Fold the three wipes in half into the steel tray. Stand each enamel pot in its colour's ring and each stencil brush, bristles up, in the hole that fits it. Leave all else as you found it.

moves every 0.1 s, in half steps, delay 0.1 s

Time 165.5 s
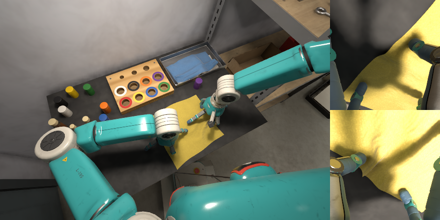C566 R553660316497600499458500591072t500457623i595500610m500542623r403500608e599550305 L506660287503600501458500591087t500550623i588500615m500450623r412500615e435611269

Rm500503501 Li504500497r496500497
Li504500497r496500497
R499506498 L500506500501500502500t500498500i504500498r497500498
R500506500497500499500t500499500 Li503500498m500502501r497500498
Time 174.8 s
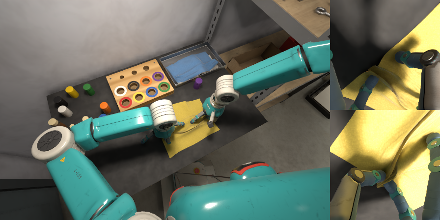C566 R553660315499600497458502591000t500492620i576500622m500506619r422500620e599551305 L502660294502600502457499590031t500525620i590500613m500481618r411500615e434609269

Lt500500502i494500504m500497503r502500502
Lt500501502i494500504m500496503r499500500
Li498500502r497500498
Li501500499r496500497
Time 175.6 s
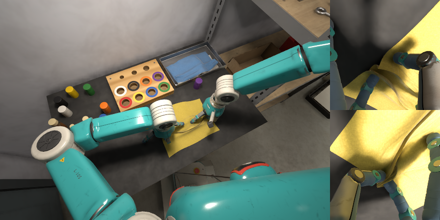C566 R553660315498600497458502591000t500492620i576500622m500506619r422500621e599551305 L502660295502600502457499590039t500528622i588500615m500476622r410500614e434609269

L499502503t500523500i506500495m500471500r497500497
L499504503t500516498m500474499r497500497
L498504501t500508499m500476499
Lt500499500m500479499
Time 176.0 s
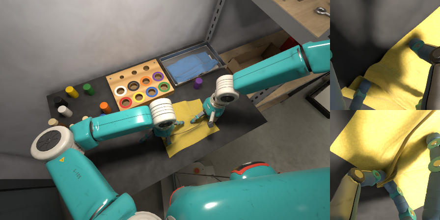C566 R553660315499600497458502591000t500492620i576500622m500506619r422500621e599551305 L502660295502600502457499590087t500555622i596500609m500454622r409500613e434609269

L500502500t500495501m500483499
L500502500
L500502500t500496500m500499500r494500495
Lt500491500i498500502m500517501r496500496
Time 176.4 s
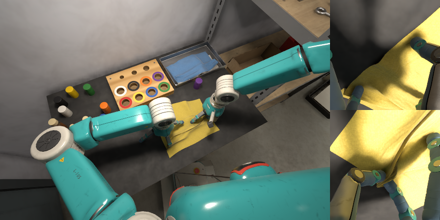C566 R553660315498600497458502591000t500492620i576500622m500506619r422500621e599551305 L502660296502600502457499590102t500553623i596500609m500437622r409500613e434609269

Lt500486500i495500504m500527501r499500499
L500504500t500484499m500530500r504500503
Li495500504r505500504
Li495500504r505500504
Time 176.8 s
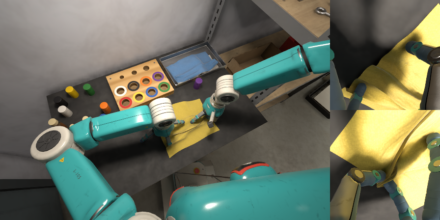C566 R553660315498600497458502591000t500492620i576500622m500506619r422500621e599551305 L502659295502600501457500590076t500541623i591500612m500452623r408500612e434609269

Lt500493499i495500504m500520498r506500504
Li494500504m500516498r506500504
Lt500498500i495500503m500511499r506500504
Lt500500501i498500501m500507500r505500503
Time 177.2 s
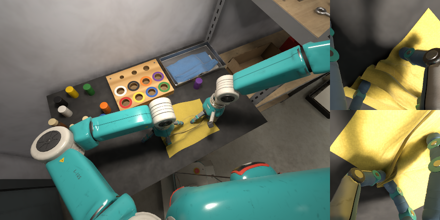C566 R553660315498600497458502591000t500492620i576500622m500506619r422500621e599551305 L502660295503600501457500590058t500533622i586500617m500461622r415500617e434609269

L500498500500500500500i499500500m500505501r502500501
L498498501t500501501i501500499m500504501r498500499
L497500503503500501500i503500498r495500496
L499494503t500500501i505500497m500502500r493500496
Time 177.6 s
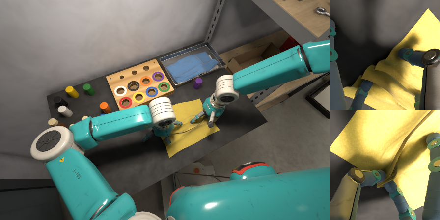C566 R553660315498600497458502591000t500492620i576500622m500506619r422500621e599551305 L502659295503600501457501590055t500533622i584500617m500464623r416500618e434609269

L498488501i506500496m500502500r494500495
L498482501t500506500i510500492m500496500r490500492
L500480500500502500500t500515500m500486500
L500486500t500516500i506500495m500485500r492500493
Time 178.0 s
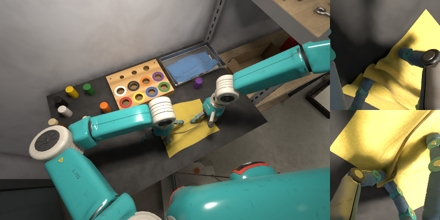C566 R553660315499600497458502591000t500492620i576500622m500506619r422500621e599551305 L502657296502600502457499590059t500536623i592500612m500463623r410500614e433607269

hold
Lr497500497
R500498500500500500500 Lr497500497
hold
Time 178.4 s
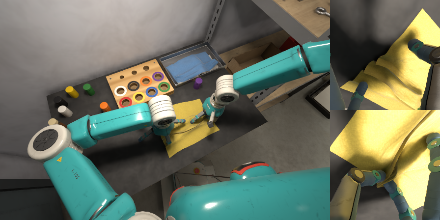C566 R553660315499600497458502591000t500492620i576500622m500506619r422500621e599551305 L502656296502600502458500591086t500550623i596500608m500451623r406500610e433607269

Lr498500498
hold
Lr498500498
Lr498500498
